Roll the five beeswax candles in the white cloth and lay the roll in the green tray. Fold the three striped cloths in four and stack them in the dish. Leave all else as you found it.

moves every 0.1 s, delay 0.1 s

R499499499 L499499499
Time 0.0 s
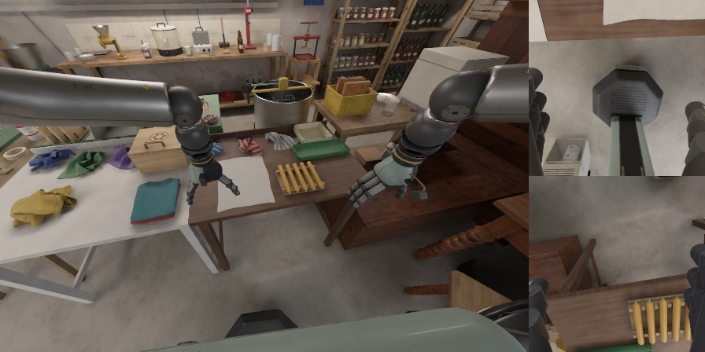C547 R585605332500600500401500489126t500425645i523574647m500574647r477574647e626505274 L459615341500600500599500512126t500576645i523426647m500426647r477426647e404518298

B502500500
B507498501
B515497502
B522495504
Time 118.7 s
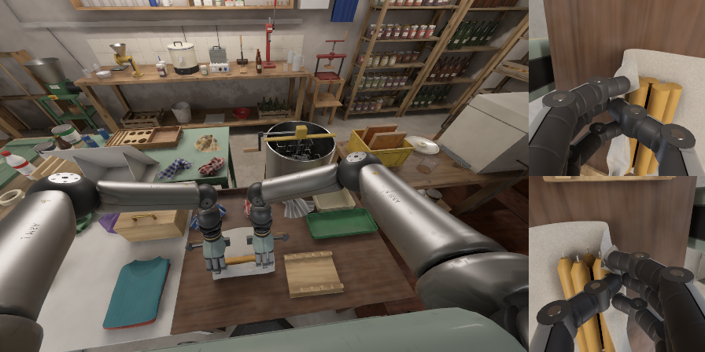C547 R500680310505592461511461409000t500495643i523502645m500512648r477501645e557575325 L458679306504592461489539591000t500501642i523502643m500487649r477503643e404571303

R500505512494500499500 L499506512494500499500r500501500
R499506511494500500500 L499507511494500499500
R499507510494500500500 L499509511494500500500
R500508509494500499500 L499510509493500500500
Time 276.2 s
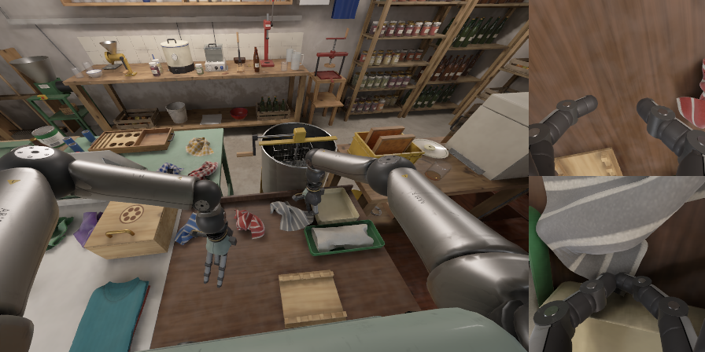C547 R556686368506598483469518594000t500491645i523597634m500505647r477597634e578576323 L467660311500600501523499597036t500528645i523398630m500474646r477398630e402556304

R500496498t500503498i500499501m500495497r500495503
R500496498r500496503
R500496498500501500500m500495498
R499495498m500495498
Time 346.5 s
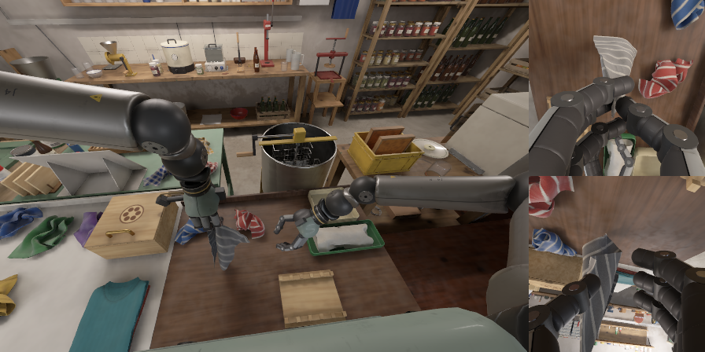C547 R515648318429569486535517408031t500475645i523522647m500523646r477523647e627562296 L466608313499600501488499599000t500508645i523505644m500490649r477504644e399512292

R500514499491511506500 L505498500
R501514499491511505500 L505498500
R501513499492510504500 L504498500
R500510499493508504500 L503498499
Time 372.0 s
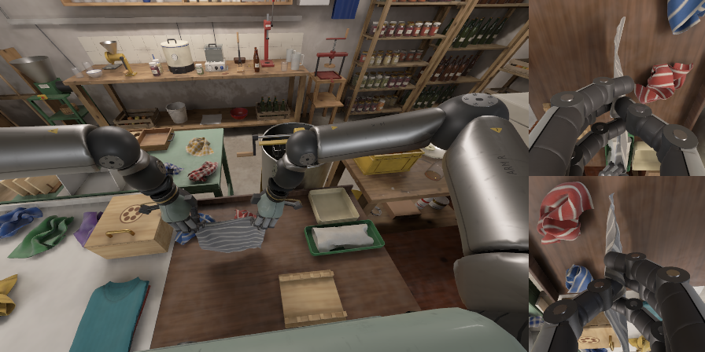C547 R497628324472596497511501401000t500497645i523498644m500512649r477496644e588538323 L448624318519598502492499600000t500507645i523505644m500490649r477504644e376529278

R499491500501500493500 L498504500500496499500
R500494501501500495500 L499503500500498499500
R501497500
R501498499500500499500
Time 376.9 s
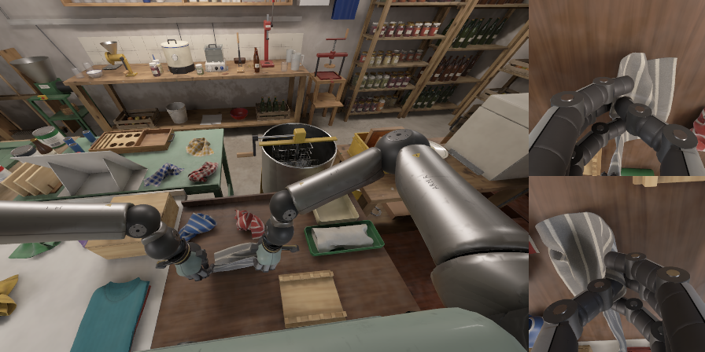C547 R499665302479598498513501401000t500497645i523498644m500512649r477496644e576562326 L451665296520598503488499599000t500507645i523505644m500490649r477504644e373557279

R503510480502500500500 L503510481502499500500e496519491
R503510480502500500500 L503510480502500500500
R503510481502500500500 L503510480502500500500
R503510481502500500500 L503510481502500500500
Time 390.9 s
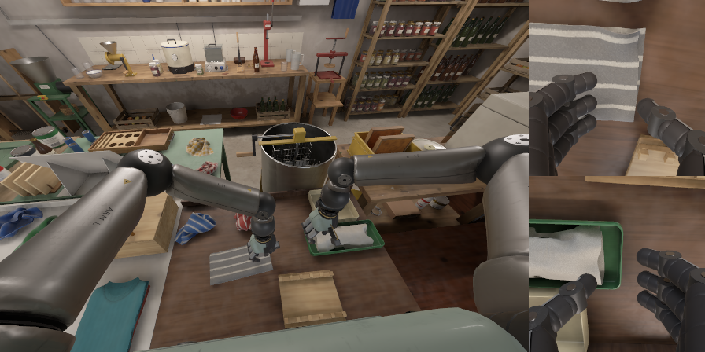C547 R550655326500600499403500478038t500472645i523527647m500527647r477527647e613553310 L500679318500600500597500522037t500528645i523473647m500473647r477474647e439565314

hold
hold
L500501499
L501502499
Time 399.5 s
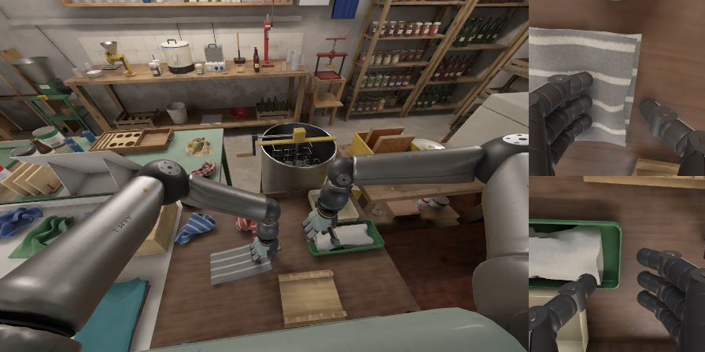C547 R550655326500600499403500478038t500472645i523527647m500527647r477527647e613553310 L502688319497600499597503522043t500530645i523469647m500469647r477469647e447571313

Lm500503500r500503500
hold
Li500502500
hold
Li500503500r500500499
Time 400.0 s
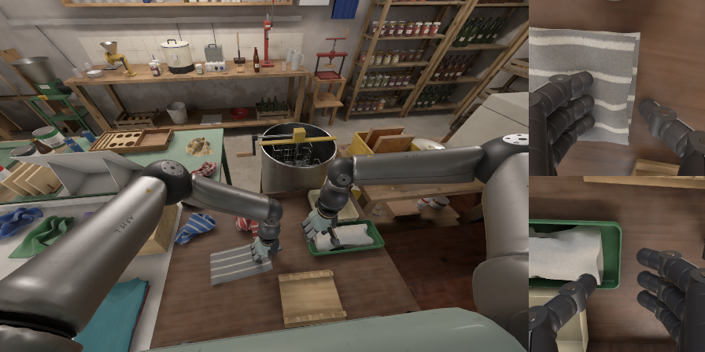C547 R550655326500600499403500478038t500472645i523527647m500527647r477527647e613553310 L502688319496600499597504522040t500529645i523471647m500472647r477472646e448571313

L499502499t500501501m500502499
hold
Li500502499
Lt500502501i500502499m500499500
hold
Lt500503501
L498502498t500499500i500501500m500501500
L497502498t500496500i500502500m500502500r500502500
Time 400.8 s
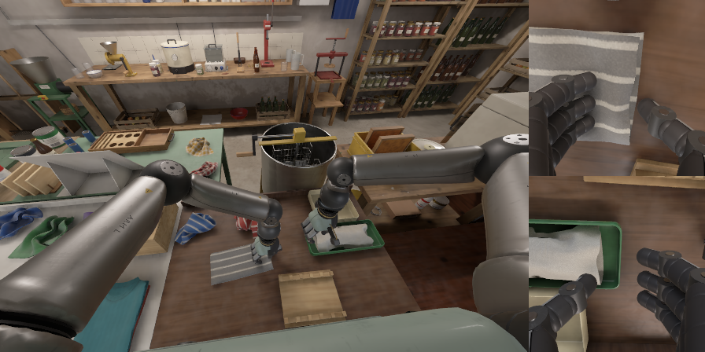C547 R550655326500600499403500478038t500472645i523527647m500527647r477527647e613553310 L502688319496600499597504522040t500529645i523473647m500472647r477472646e447571313

L496503498t500492498i500504499m500504499r500503499
Lt500489497i500505499m500505499r500505499
L495502498t500491498
L496501498t500492498i500504499m500504499r500504499
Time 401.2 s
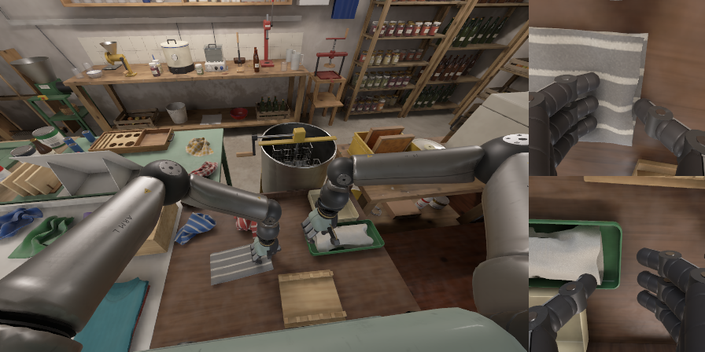C547 R550655326500600499403500478038t500472645i523527647m500527647r477527647e613552310 L501689319496600499597504522027t500522643i523477645m500477646r477476645e447571313

L497501498500500500500t500494499i500504500m500504500r500504500
L497502498t500494499i500504500m500504500r500504500
L497502498
L497502498t500496499i500503500m500503500r500503500
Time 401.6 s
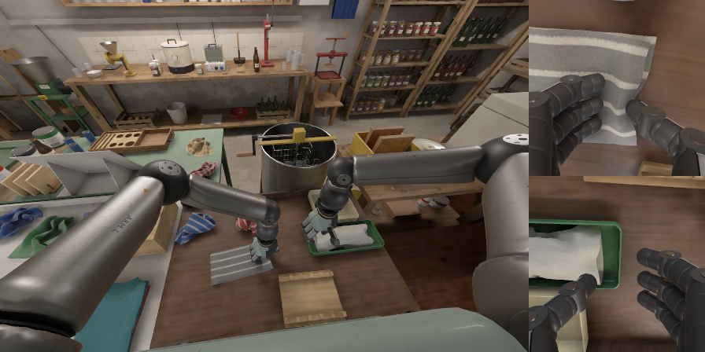C547 R550655326500600499403500478038t500472645i523527647m500527647r477527647e613552310 L500689319496600499597504522018t500516642i523481645m500481645r477480645e446571313

L497502498500500499500t500496500i500503500m500503500r500503500
Li500503500m500503500r500503500
L497502498t500497500m500503500
Lt500497499i500503500m500503500r500503500
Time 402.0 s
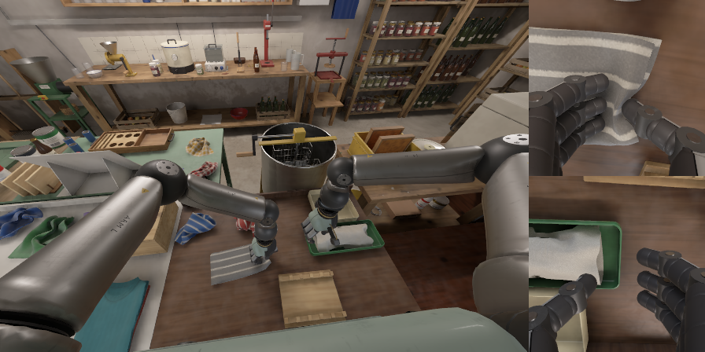C547 R550655326500600499403500478038t500472645i523527647m500527647r477527647e613553310 L500689319496600500597504522011t500513642i523485645m500484645r477483645e445571313

L498503499t500497499m500503500
Li500502500r500502500
L500502499t500497500
L500502499
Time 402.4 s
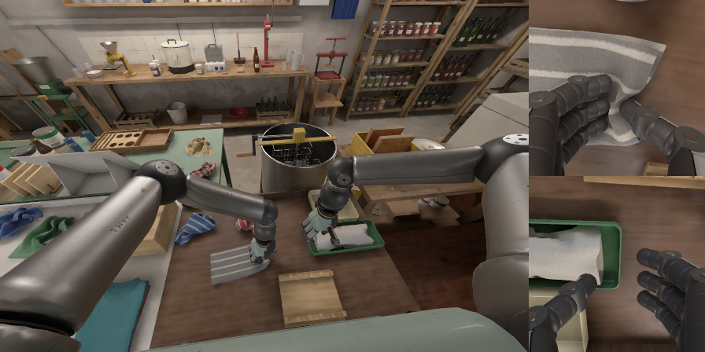C547 R550655326500600499403500478038t500472645i523527647m500527647r477527647e613553310 L499689319496600499597504522007t500510642i523487644m500486644r477485644e445571313

Lt500499500i500501501r500501501
Lm500501501
Lt500501501i500500501r500500501
Lt500502501m500500501
Lt500503502i500499501r500499501
Lt500503501m500499501
Lt500503501i500498501r500498501
Lt500503501
Lt500503501i500498501m500499501
L500502499
Lt500502501i500499501r500499501
Lt500498500i500501501m500501501r500501501
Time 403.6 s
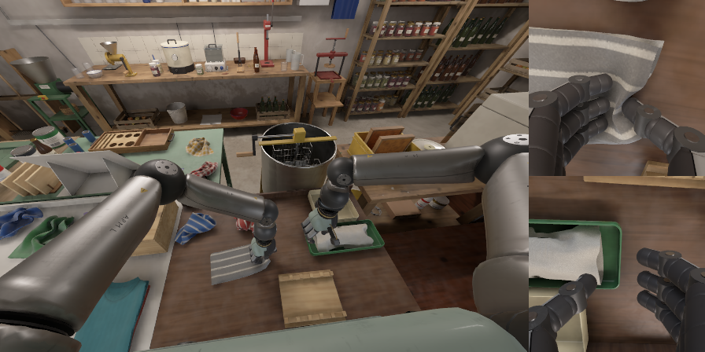C547 R550655326500600499403500478038t500472645i523527647m500527647r477527647e613553310 L499689319496600499597504522011t500514643i523487645m500486646r477485645e445570313

L499501499t500494499i500503500m500503500r500503500
Lt500493497m500504499
L500501499t500493497i500504499m500504499r500504499
Lt500494498m500504499r500504499
Lt500496499
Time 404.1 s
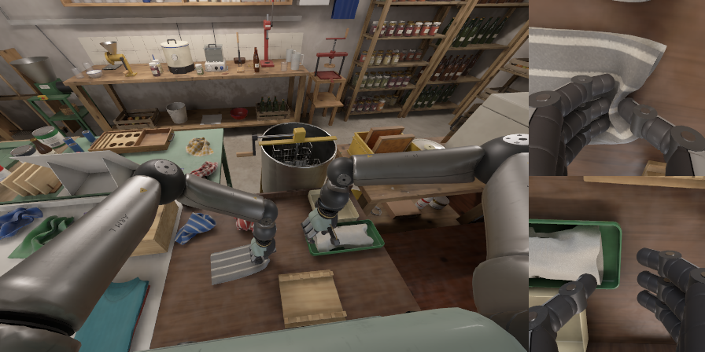C547 R550655326501600499403500478038t500472645i523527647m500527647r477527647e613552310 L499689318496600499597504522003t500509642i523490645m500488645r477488645e445570313

hold
Li500502500m500504499
Lt500496499i500502500r500502500
hold
L499499499r500503500
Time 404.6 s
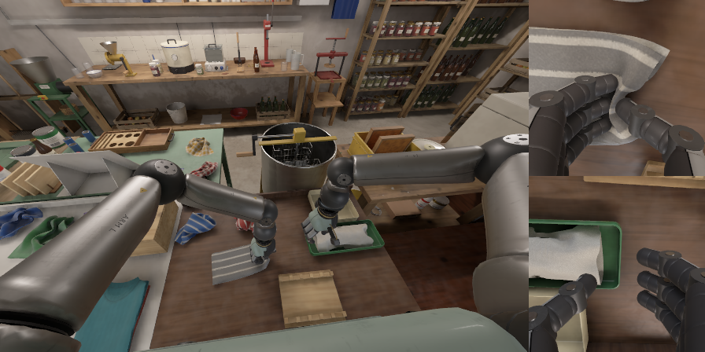C547 R550655326500600499403500478038t500472645i523527647m500527647r477527647e613552310 L499689318496600499597504522002t500508642i523492645m500488645r477489645e445570313

L499498499i500502499m500505499r500503499
L499496499500500499500t500496498
L497493498m500505499r500503499
L495490498501500498500
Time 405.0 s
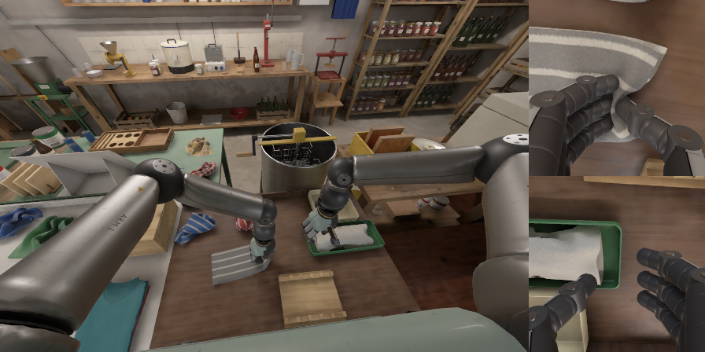C547 R550655326500600499403500478038t500472645i523527647m500527647r477527647e613552310 L499687318497600499597503522001t500507642i523493644m500489646r477491645e443569313

L494488498i500501500
L493487498500500498500
L492487498500500498500
L491487497500500498500t500495499
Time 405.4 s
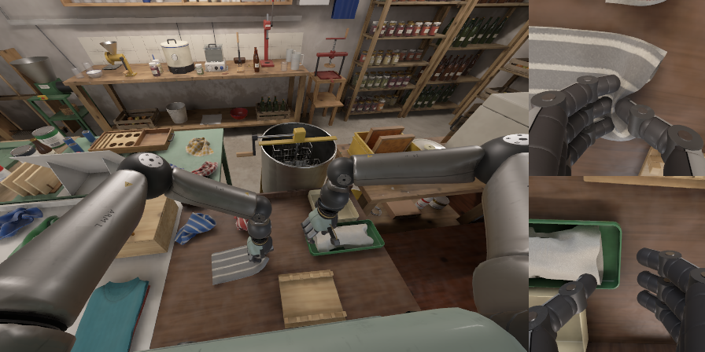C547 R550655326500600499403500478038t500472645i523527647m500527647r477527647e613552310 L496682318500600500598500522000t500507642i523494644m500489646r477492645e437565313

L490488497500500498500
L489489497501500497500t500495498i500501500
L488490496501500497500t500495498m500506498r500502500
L487490496500500498500i500502500
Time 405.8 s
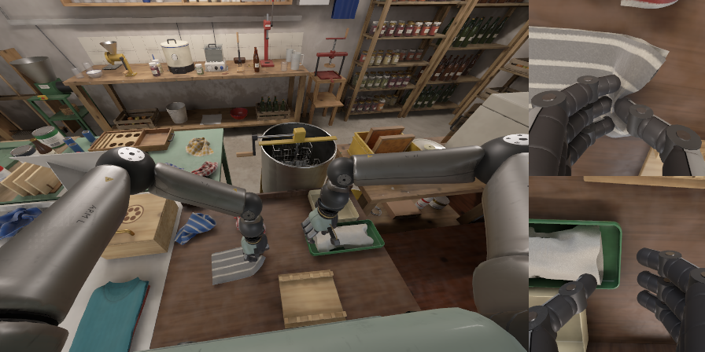C547 R550655326500600499403500478038t500472645i523527647m500527647r477527647e613552310 L492677317504600501597496522000t500507643i523494644m500489646r477492645e429562313

L488491496500500498500
L488492496500500497500
L486493496501500497500t500494498
L485494496501500497500
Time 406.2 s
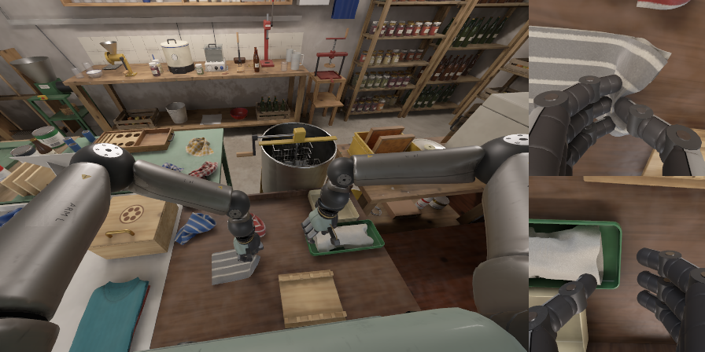C547 R550655326500600499403500478038t500472645i523527647m500527647r477527647e614552310 L486673315508600502597492522000t500507643i523495645m500489646r477493645e420559311

L485496495501500497500m500507498
L485497495501500497500i500501500r500502499
L485498495500500496500t500494497
L485499496500500496500m500508498
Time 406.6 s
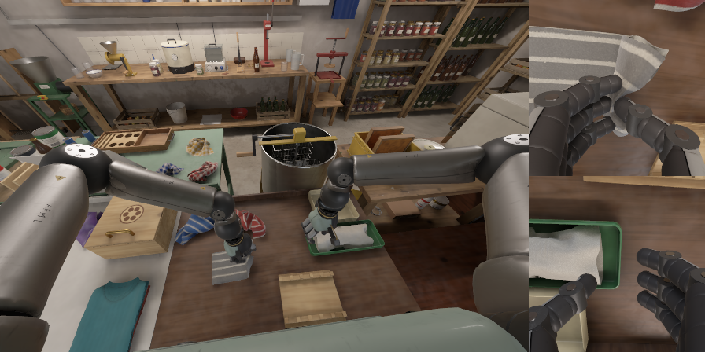C547 R550655326500600499403500478038t500472645i523527647m500527647r477527647e614553310 L480672314513599503597487522000t500507643i523495645m500489647r477493645e410558308

L484500495501500496500
L485501495501500496500i500502500
L485503495501500497500r500502500
L486503496501500497500
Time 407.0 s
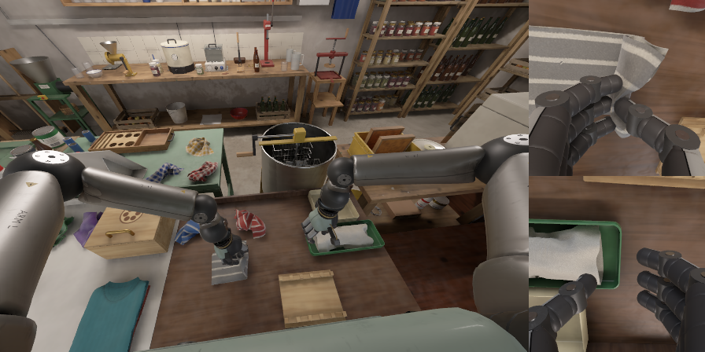C547 R550655326501600499403500478038t500472645i523527647m500527647r477527647e614553310 L474673312518598504596481522000t500507643i523496645m500489647r477493645e401559303

L487504496501499496500t500493497
L486505496501499496500r500502499e476511483
L486506496501500497500m500508497e478513483
L486507496500500497500r500502499
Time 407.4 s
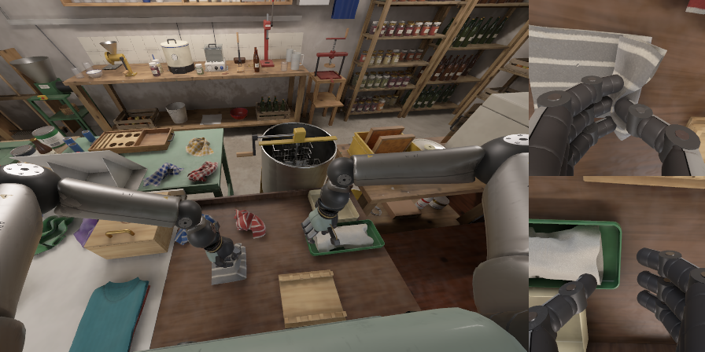C547 R550655326501600499403500478038t500472645i523527647m500527647r477527647e614552310 L468675311523597505595476522000t500507643i523496645m500489647r477494645e391562297

L487507497500500497500
L488508496501500497500
L489508496e485511485
L489508497501500498500e485514483
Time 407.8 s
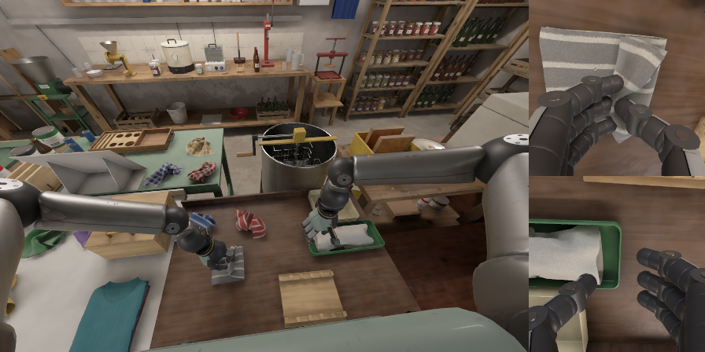C547 R550655326501600499403500478038t500472645i523527647m500527647r477527647e614552310 L463679309527596506594472522000t500507643i523496645m500489647r477494645e384566290

L489508497501500497500
L490506497
L493504497500500498500
L496503498
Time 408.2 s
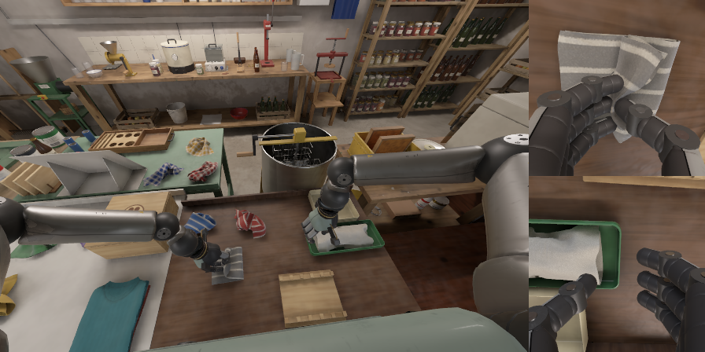C547 R550655326501600499403500478038t500472645i523527647m500527647r477527647e614552310 L459682309530595507593469521000t500507643i523496645m500489647r477494645e380568285

L498501498
hold
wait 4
L501500499
hold
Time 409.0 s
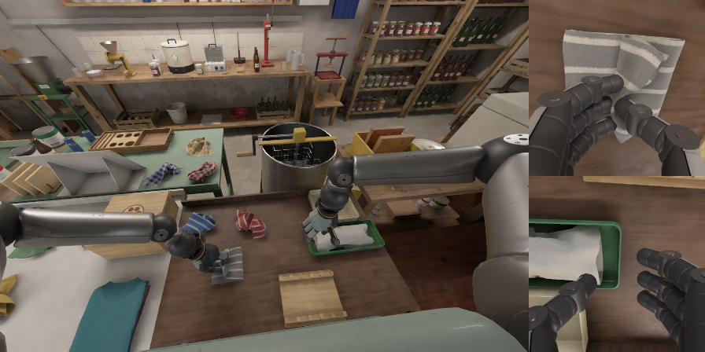C547 R550655326501600499403500478038t500472645i523527647m500527647r477527647e614552310 L458682308531595507593469521000t500507643i523496645m500489647r477494645e379569284

hold
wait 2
L500500499500500501500
L500500500500500503500
L500500500500500505500
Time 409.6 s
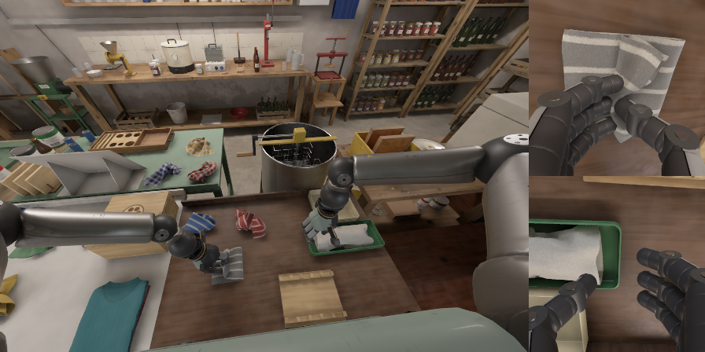C547 R550655326501600499403500478038t500472645i523527647m500527647r477527647e614552310 L459683308530595506593470521000t500507643i523496645m500489647r477494645e380569286

L500501500499500506500
L501501499498500507500
L500501499498500508500
L500502500499500508500
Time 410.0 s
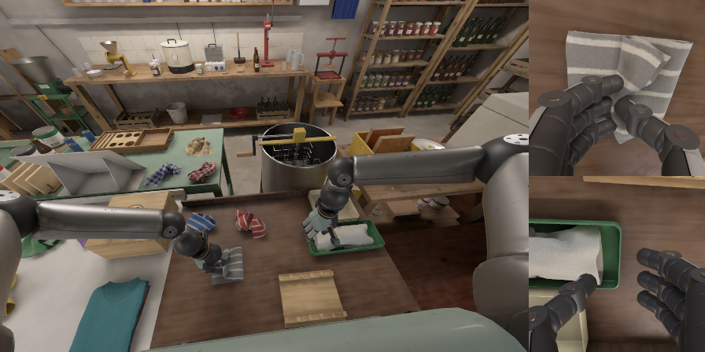C547 R550655326501600499403500478038t500472645i523527647m500527647r477527647e614552310 L458683308520598504595479522000t500507643i523496645m500489647r477494645e386568291

L501502500499500508500
L501501499499500507500
L500500500499500506500
L500500500499501505500
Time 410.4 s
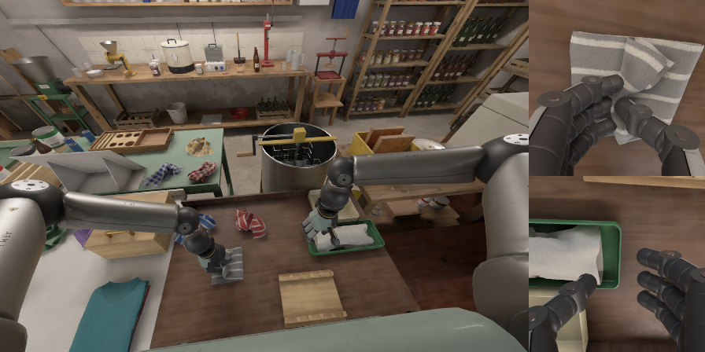C547 R550655326501600499403500478038t500472645i523527647m500527647r477527647e614552310 L458684308509600503597490522000t500507643i523496645m500489647r477494645e393568297

L500500500499501504500
L500500499500500502500
hold
hold
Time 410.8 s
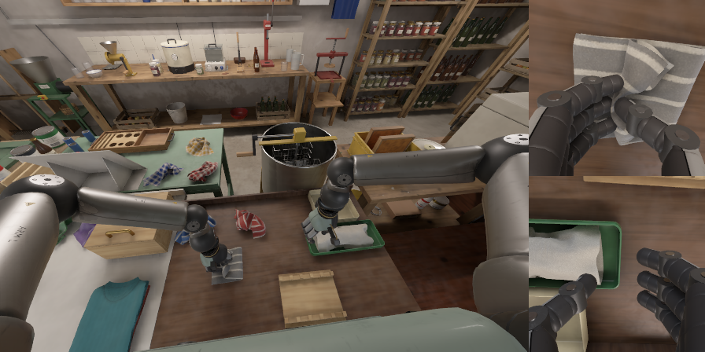C547 R550655326501600499403500478038t500472645i523527647m500527647r477527647e614552310 L458684309505600502597495522000t500507643i523496645m500489647r477494645e395569299

hold
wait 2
L499500499t500498498i500497500m500504498r500498500
Lt500508500i500489501m500496499r500490501
Lt500515502i500484502m500491500r500486502
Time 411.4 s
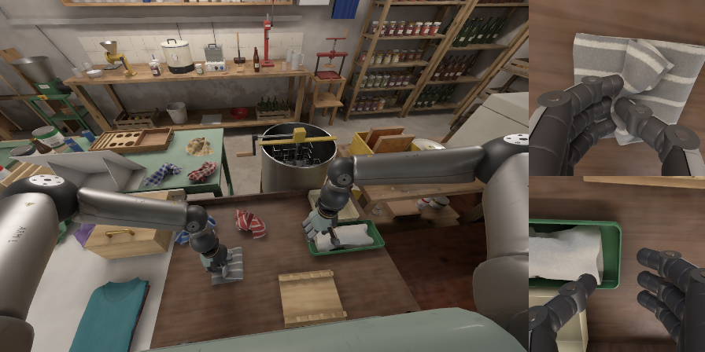C547 R550655326501600499403500478038t500472645i523527647m500527647r477527647e614552310 L458685309505600502597495522001t500507643i523495645m500489647r477493645e395569299

Lt500516502i500485502m500489500r500487502
Li500490501m500492501r500492501
Lt500506500m500496500
Lt500502500m500499500
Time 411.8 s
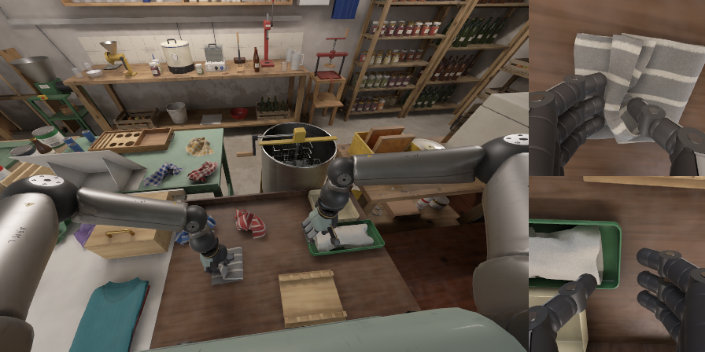C547 R550655326501600499403500478038t500472645i523527647m500527647r477527647e614552310 L458685309505600502597495522025t500522645i523480647m500479647r477480647e395569299

hold
L499499499
L498499498500500501500
L497499498499500503500
L497500499499500504500
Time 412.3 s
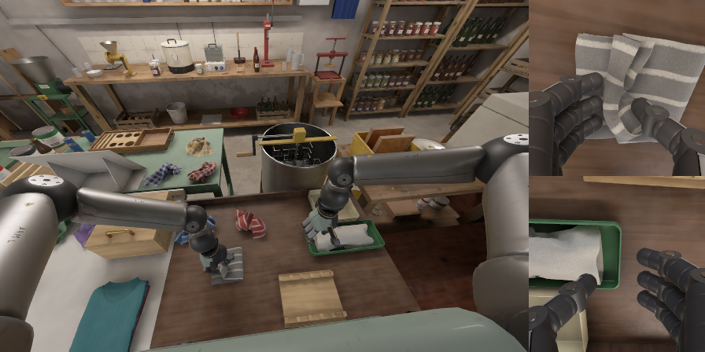C547 R550655326501600499403500478038t500472645i523527647m500527647r477527647e614552310 L458685308504600501597496522026t500523645i523479647m500479647r477479647e396568299

L498500499499500504500
L497500499499500504500
L498500499499500504500
L497500498499500504500
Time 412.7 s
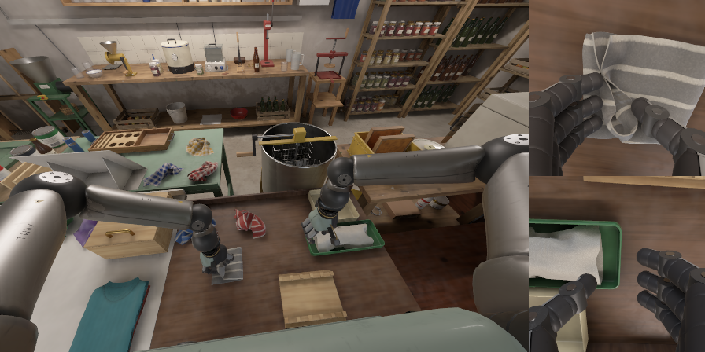C547 R550655326501600499403500478038t500472645i523527647m500527647r477527647e614552310 L456685308498600500597502522026t500523645i523479647m500479647r477479647e400568301

L498500498499500504500
L498500498499500503500
L498500499499500502500
L498500499500500502500
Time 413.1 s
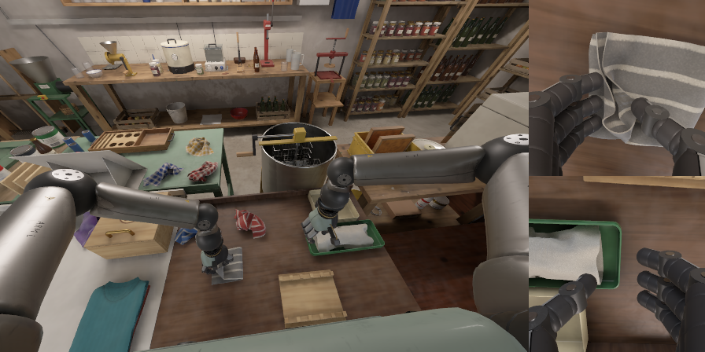C547 R550655326501600499403500478038t500472645i523527647m500527647r477527647e614552310 L455685308493600498597508522026t500523645i523479647m500479647r477479647e403569303

hold
hold
hold
L499499498
L497499498
